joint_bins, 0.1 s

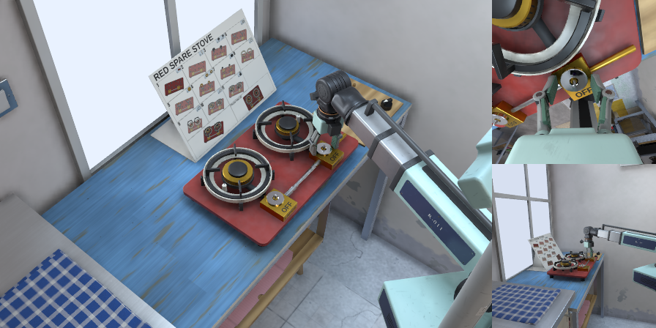R joints -25 98 76 76 0 -98 11, 600 252 85, 0 0 -100, 23 -97 0, 58. Torso joints 536. Base. Camera -433 630 1241, 65 -9 -75, -14 -99 0

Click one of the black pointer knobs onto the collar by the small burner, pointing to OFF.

129 132 129 129 128 124 129 155 128 128 128 128
